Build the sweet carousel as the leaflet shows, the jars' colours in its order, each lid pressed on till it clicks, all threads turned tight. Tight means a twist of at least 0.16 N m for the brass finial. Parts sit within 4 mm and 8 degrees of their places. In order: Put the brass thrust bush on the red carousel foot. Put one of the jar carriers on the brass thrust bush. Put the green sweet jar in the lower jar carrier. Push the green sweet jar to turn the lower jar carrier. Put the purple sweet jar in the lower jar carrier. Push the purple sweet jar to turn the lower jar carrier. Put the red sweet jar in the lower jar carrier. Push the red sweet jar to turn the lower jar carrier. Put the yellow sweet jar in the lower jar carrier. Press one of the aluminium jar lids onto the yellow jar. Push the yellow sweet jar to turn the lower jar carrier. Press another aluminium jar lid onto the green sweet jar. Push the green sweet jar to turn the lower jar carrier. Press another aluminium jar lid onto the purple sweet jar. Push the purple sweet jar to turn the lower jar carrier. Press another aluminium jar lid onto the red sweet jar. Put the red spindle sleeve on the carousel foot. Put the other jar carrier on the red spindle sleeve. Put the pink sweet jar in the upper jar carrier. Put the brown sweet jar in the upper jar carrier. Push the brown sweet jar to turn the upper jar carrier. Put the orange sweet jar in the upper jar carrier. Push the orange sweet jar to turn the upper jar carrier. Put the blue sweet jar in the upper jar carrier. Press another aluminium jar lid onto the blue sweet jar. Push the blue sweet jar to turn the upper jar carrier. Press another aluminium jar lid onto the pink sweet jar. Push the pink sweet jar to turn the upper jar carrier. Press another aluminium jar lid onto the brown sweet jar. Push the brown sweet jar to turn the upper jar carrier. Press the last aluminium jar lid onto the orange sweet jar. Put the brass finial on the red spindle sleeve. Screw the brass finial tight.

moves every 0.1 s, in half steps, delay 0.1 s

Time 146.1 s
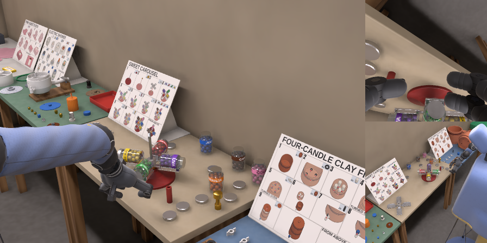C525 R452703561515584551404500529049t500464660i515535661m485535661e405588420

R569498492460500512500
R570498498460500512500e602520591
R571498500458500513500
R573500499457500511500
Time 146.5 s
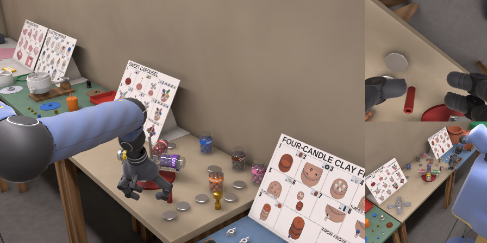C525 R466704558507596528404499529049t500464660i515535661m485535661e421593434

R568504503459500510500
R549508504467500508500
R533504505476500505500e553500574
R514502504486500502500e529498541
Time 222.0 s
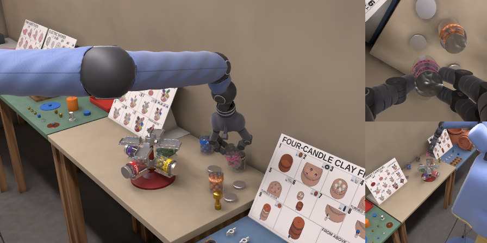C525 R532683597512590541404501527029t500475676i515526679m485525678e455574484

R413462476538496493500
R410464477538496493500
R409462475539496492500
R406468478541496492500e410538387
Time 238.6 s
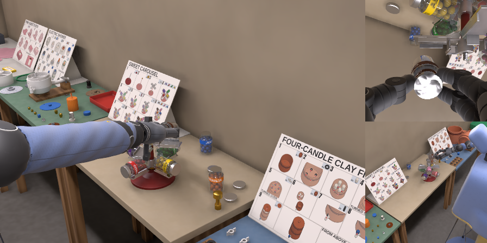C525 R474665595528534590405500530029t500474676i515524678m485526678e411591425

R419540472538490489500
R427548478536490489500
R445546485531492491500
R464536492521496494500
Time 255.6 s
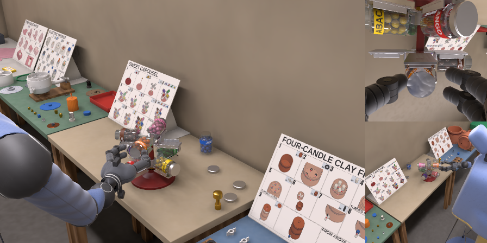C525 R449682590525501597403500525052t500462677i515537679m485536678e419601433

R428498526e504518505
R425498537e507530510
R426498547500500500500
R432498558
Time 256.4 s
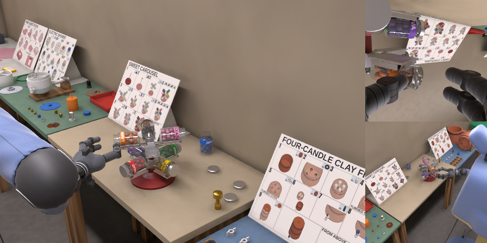C525 R424682610529503596404500529052t500462677i515537679m485536678e427615444

R483498563
R492498544
R495496526
R495496512
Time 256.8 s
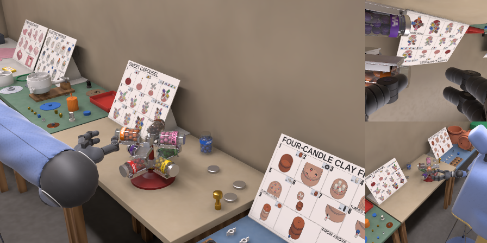C525 R421682622529503596404500529052t500462677i515537679m485536678e435623456

R497498503
R498498501
hold
R498496499
R500486487
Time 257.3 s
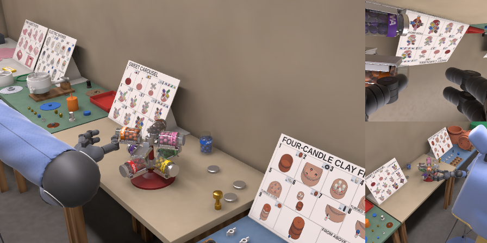C525 R421682623529503596404500529052t500462677i515537679m485536678e435624457

R508472477
R530452474
R554438484
R575438505498500501500
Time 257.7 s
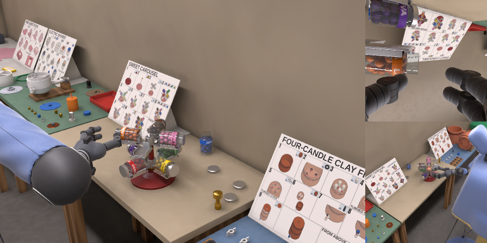C525 R426675618529503596404500529052t500462677i515537679m485536678e432618451

R584446523494500502500e497446482
R574458530487500504500e500448485
R558470527475500507500e495448485
R542478521467500510500
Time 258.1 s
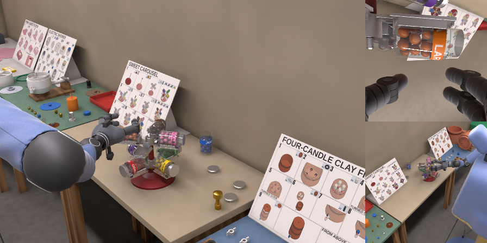C525 R442666623528510595404500529052t500462677i515537679m485536678e431607446

R535480519464500511500
R533482519460500512500
R535484521458500513500
R535486521460500512500
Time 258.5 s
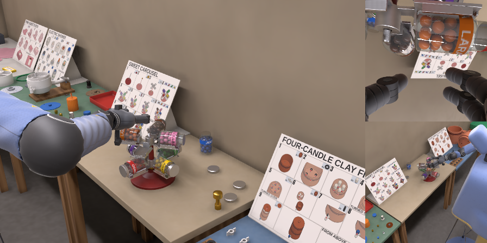C525 R450663627527535590404500529052t500462677i515537679m485536678e432598446

R534488523460500512500
R532490524458500513500
R534490523458500513500e559442587
R532492524458500513500e561438601
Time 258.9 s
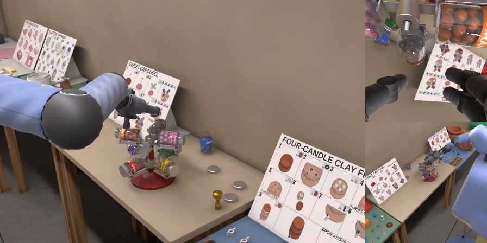C525 R458662631523561576404500529052t500462677i515537679m485536678e441589456

R533492526458500513500e558434610
R531494526458500513500
R531496526458502513500
R531498528458502513500
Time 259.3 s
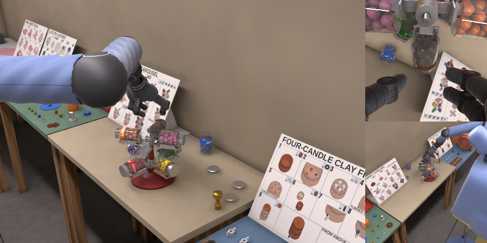C525 R466662635516581556404499529052t500462677i515537679m485536678e452576477

R529502529458502513500
R529504527458504513500
R529504529458504513500
R534508531458504513500
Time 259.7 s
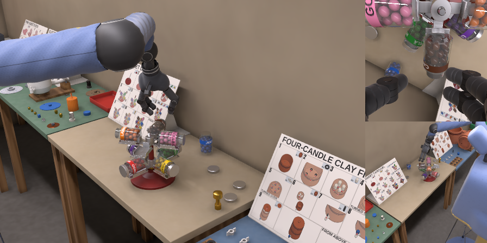C525 R474663640509595531405499531052t500462677i515537679m485536678e460565504

R537512535460504512500e513462655
R547518540465506510500e501454658
R558524547473506508500e489448653
R572534552485508505500e487472638
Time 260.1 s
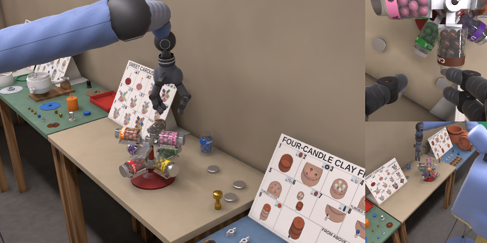C525 R483666647501600505406499535052t500462677i515537679m485536678e462556535

R579538554494508500500e492508613
R583548555498508499500e496540599
R581558555e496556597
R575568555501502498500e495568595
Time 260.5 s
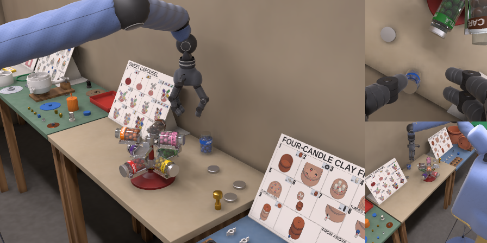C525 R501675658499600500409499541052t500462677i515537679m485536678e460554559

R565570550e494578585
R547562538
R530550524
R512528513
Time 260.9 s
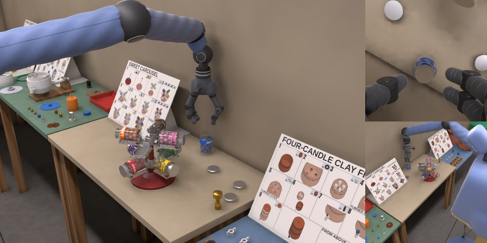C525 R514688667499600500409499542052t500462677i515537679m485536678e458567577

hold
hold
hold
hold
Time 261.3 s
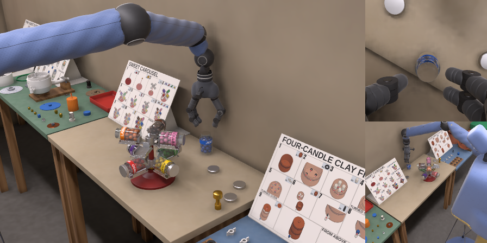C525 R515691668500600500409500541052t500462677i515537679m485536678e458570579

hold
hold
R496498499
hold
R496498499
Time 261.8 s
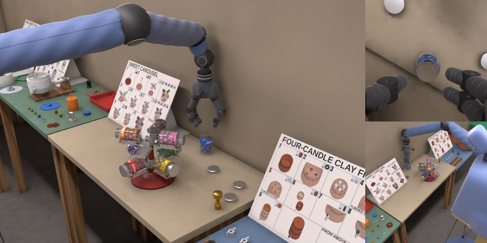C525 R515691668500600500409500541052t500462677i515537679m485536678e458570579

hold
hold
R496508499
R496522499
R495534497
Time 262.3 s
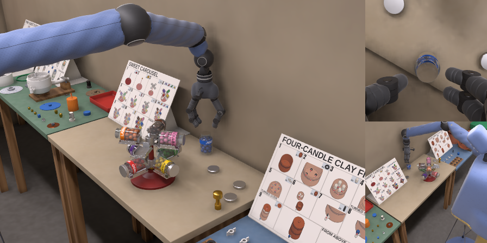C525 R515692668500600501409500541052t500462677i515537679m485536678e458571579

R496538499
R496534499
R496526499498500499500
R496518499
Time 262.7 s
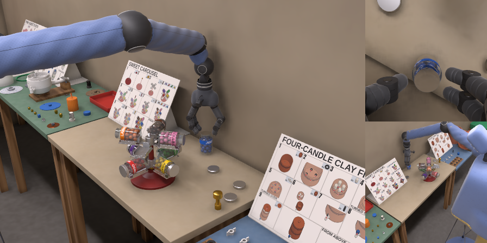C525 R514700668500600500409499541052t500462677i515537679m485536678e458576580

R496510501
hold
R498498499
Rt500504500i500495499m500496500
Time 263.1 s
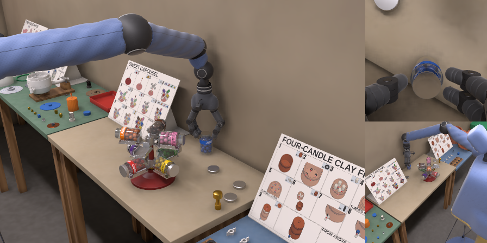C525 R514703668500600499409500541052t500462677i515537679m485536678e458578581

Rt500505500i500494499m500495500
Rt500505500i500494500m500495500
Rt500505500i500495500m500495500
Rt500505500i500495500m500495500
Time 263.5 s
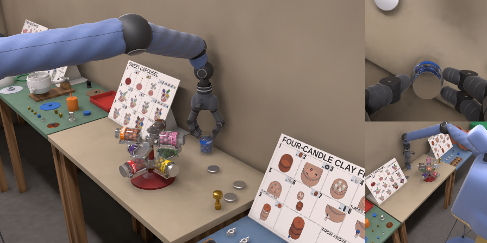C525 R514703667500600499409500541043t500467677i515532678m485532678e458578581

Rt500505500i500495500m500495500
Rt500505500i500495500m500495500
Rt500500499i500495500m500499500
Rt500506498i500496499m500495499
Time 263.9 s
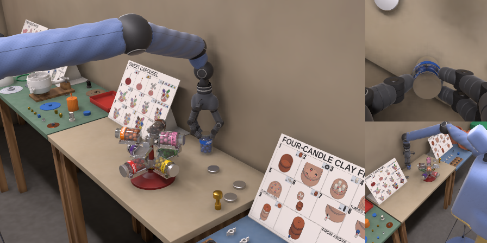C525 R514703667500600499409500541034t500471677i515527679m485528679e458578581

Rt500517494i500488496m500487496
R496498501t500526490i500481493m500481493
hold
Ri500480493m500479493
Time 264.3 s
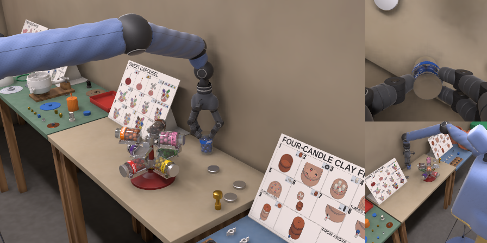C525 R514703668500600499409500541031t500474675i515527679m485528678e458578581

Rt500524491i500478492m500478492
Rm500477492
Rt500525490i500477491m500476491
Rt500526490i500476491m500475491
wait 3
R497488497501500498500
R494474493505500496500e506484477
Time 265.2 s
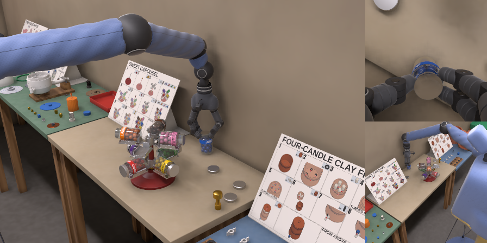C525 R514703668500600500409500541031t500475675i515527679m485528679e458578581

R484452480513498494500i500475490m500474490e516456428
R473436466521496492500
R466432456526496490500
R463438453526496490500
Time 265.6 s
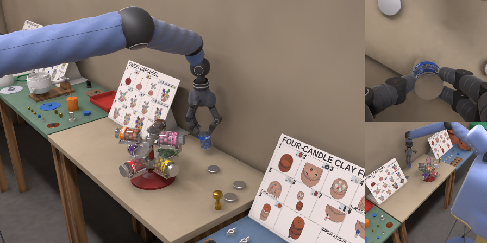C525 R512695664504600508408501540030t500475675i515527679m485528679e461569565

R463442453526496490500
R460442451528496490500
R457442446530496489500e493502337
R453440441533494490500e483504338
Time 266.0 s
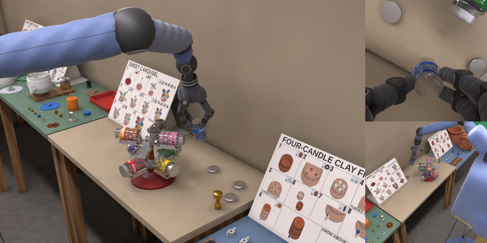C525 R504682653513595529407501538030t500475675i515527679m485528679e463565523

R450444438533494490500e474516337
R450448438533494490500
R450450438533494490500
R450454436533494490500
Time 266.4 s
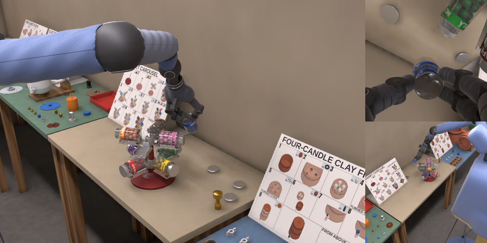C525 R495671642519586548406501535030t500475675i515527679m485528679e459567498

R448458432533494490500
R448462430533494490500e428550350
R446466431535494490500e417550356
R443474429535494490500t500524491i500474489
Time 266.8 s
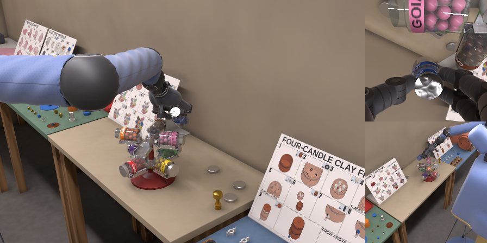C525 R485662628523571567405501532030t500475675i515527679m485528679e446576466

R443482427535494490500
R442484423537494491500
R436496419537494491500
R434508417538494489500
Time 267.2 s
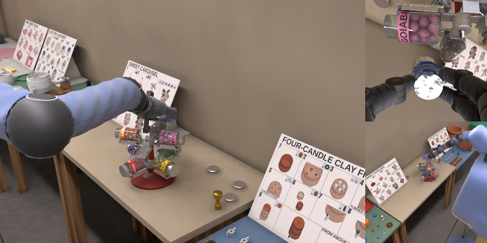C525 R474657613525551582404500529029t500475675i515526678m485527678e427587439

R434520419540492488500
R437536423541492490500
R443552434539494491500
R454568449539494491500
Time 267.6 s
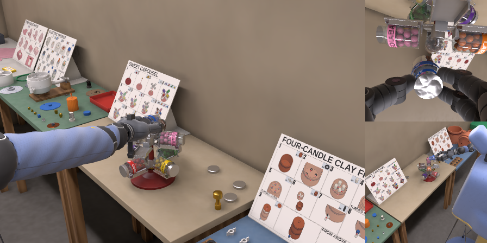C525 R459661594524522595403500524029t500475676i515525678m485527678e405593421

R465572467535494492500
R478564483527496492500
R488546495517498495500
R492522500
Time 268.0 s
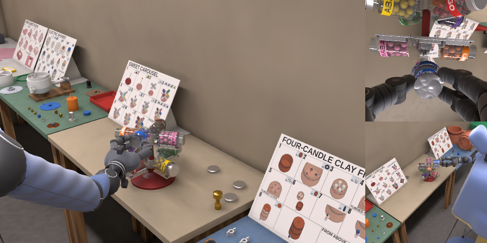C525 R454673588521502598402500521029t500475676i515525678m485527678e412596426

R494504502504500499500
hold
R496500501
R498502501
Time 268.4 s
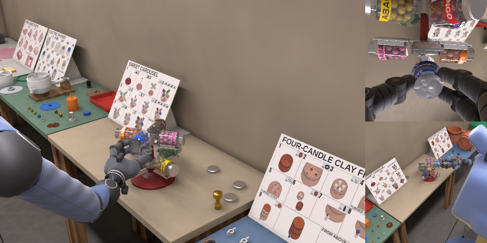C525 R453676588521498598402500521029t500475676i515525678m485527678e416598430

R501504502500498500500
R501508502
R501516504499496498500
R501518504
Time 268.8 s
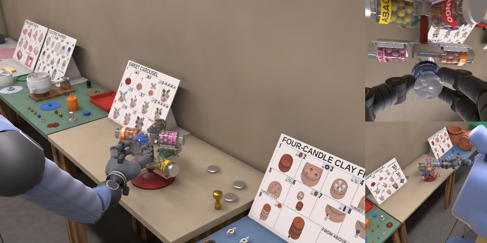C525 R453677588520498598402500520029t500475676i515525678m485527678e417598431

R502516506
R498512507e510512512
R497506505e504510505
R499502502t500515495i500486495m500484494e501508502
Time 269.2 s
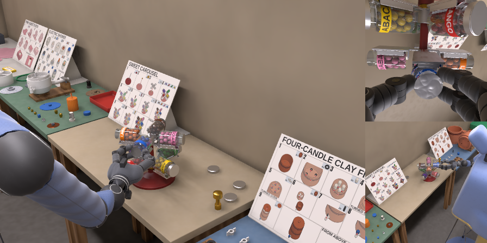C525 R454682590519498598402500519029t500475676i515525678m485527678e420601434

Rt500503499i500498499m500497499e501506502
Rt500499500i500501500m500501500
Rt500498500i500502500m500503500
Rt500497500i500503500m500503500
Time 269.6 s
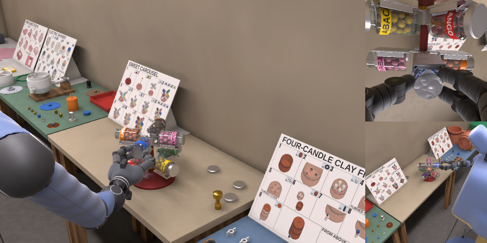C525 R454682590519498598402500519033t500473676i515527678m485528679e420601434

Rt500494500i500506500m500506500
Rt500490501i500510500m500508500
Rt500492500i500507500m500506499
hold
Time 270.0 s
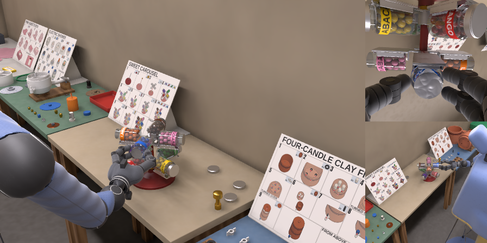C525 R454682590519498598402500519048t500465676i515534678m485535679e420601434

Rt500499500
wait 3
Rm500499500
R496494499
hold
hold
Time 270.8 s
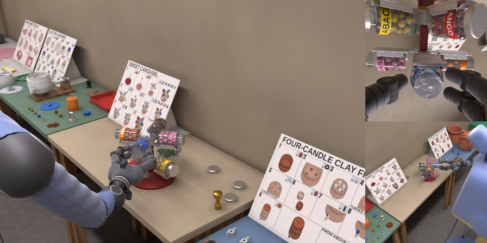C525 R454682590519498598402500519052t500462676i515536678m485537678e420601433

hold
Rt500498501i500502501m500502501
Rt500487504i500513503m500512503
Rt500469505i500531504m500525504
Rt500457501i500539501m500542501
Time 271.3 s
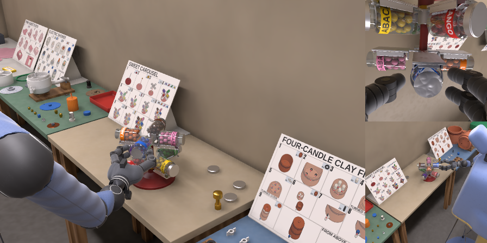C525 R454682590519498598402500519079t500448681i515550682m485548681e420601433

Rt500463497i500536497m500541497
Ri500525496
Rt500487496i500515497m500513497
hold
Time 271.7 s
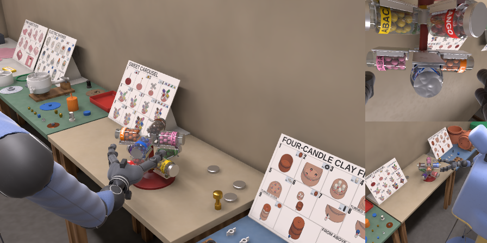C525 R454682590519498598402500519152t500412678i515587679m485587679e420601433

hold
R498486486494500502500t500507500i500493500m500493500
R498474471486500502500t500513500i500487500m500488500
R497454461478502504500t500512500m500489500
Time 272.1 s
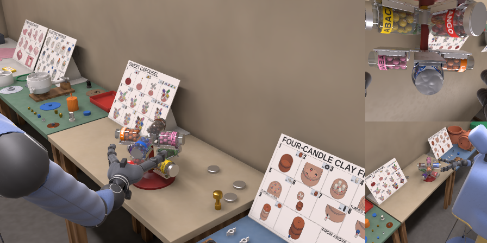C525 R454681588519501598402500519151t500412677i515586679m485586679e418600432

R500440458473502506500t500509499i500490499m500489499
R508426462467500508500t500507500i500489500m500489500
R517412474463500509500t500506500i500489500m500489500
R528402488459500508500t500506500i500488500m500488500
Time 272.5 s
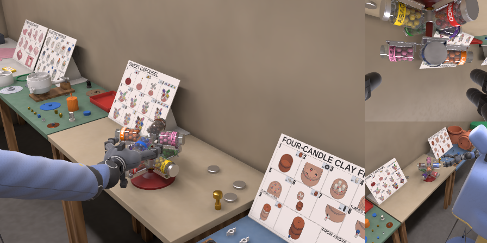C525 R455668580520521596402500520124t500425677i515571678m485571678e399591416

R535400498459502508500t500507500i500489500m500489500
R541402511459502510500t500508500i500488500m500488500
R546406522459502510500t500508500i500488500m500488500
R551412531459502510500t500509500i500488500m500488500
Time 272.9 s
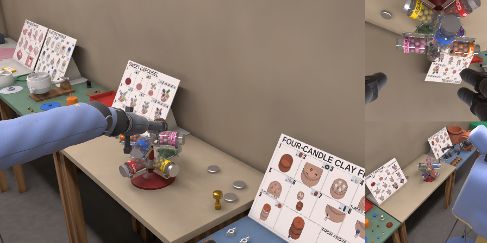C525 R463649579519548585402500522101t500434677i515557678m485556678e391587412

R553422538461502509500t500509500i500488495m500488494
R555434546463502509500t500509500i500488489m500488488
R557450552465502508500t500509500i500488484m500489484
R556464554465502508500t500509499i500496493m500496493
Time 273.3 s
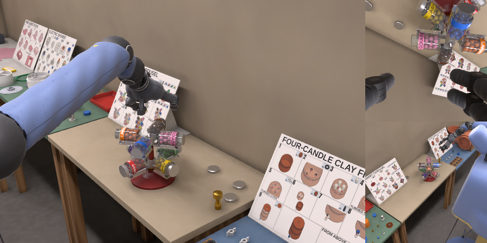C525 R475635586517570570403500524073t500445677i515540670m485539669e412587426

R557482558465502508500t500511492i500497493m500497494e621474627
R556498561465502508500t500512487
R556514563465502508500t500511486i500500499m500501500e602464639
R554530563463502509500t500509497i500496498m500497498e590448642
